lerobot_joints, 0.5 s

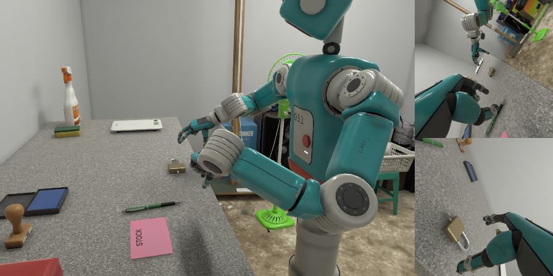R joints 9 65 -24 144 8 -82 53, 310 -215 89, 27 -27 -92, 96 0 28, 63, tips 10 -8 81, 15 70 82, 4 70 83, -7 27 43, -14 25 39. L joints 35 34 -25 103 92 -77 -59, 330 58 97, 13 -37 -92, 6 93 -36, 12, tips 10 -16 82, 10 -46 83, 4 -29 49, -6 -26 43, -14 -26 39. Torso joints 433. Camera 449 647 372, -20 -94 -29, -98 21 1
{"right_j1.pos": 8.7, "right_j2.pos": 64.6, "right_j3.pos": -24.2, "right_j4.pos": 143.7, "right_j5.pos": 8.3, "right_j6.pos": -82.0, "right_j7.pos": 53.3, "right_grip.pos": 100, "right_thumb_x.pos": 9.8, "right_thumb_y.pos": -8.3, "right_thumb_z.pos": 81.0, "right_index_x.pos": 15.5, "right_index_y.pos": 70.0, "right_index_z.pos": 82.0, "right_middle_x.pos": 4.1, "right_middle_y.pos": 69.9, "right_middle_z.pos": 83.1, "right_ring_x.pos": -6.6, "right_ring_y.pos": 26.8, "right_ring_z.pos": 43.2, "right_little_x.pos": -14.2, "right_little_y.pos": 25.5, "right_little_z.pos": 39.0, "left_j1.pos": 34.9, "left_j2.pos": 34.4, "left_j3.pos": -25.0, "left_j4.pos": 102.7, "left_j5.pos": 92.4, "left_j6.pos": -76.8, "left_j7.pos": -59.3, "left_grip.pos": 18, "left_thumb_x.pos": 10.0, "left_thumb_y.pos": -15.8, "left_thumb_z.pos": 81.9, "left_index_x.pos": 10.2, "left_index_y.pos": -46.1, "left_index_z.pos": 82.8, "left_middle_x.pos": 4.2, "left_middle_y.pos": -28.6, "left_middle_z.pos": 48.7, "left_ring_x.pos": -6.2, "left_ring_y.pos": -26.1, "left_ring_z.pos": 43.2, "left_little_x.pos": -14.0, "left_little_y.pos": -25.7, "left_little_z.pos": 39.1, "t1.pos": 432.9}

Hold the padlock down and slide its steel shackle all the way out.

{"done": true}
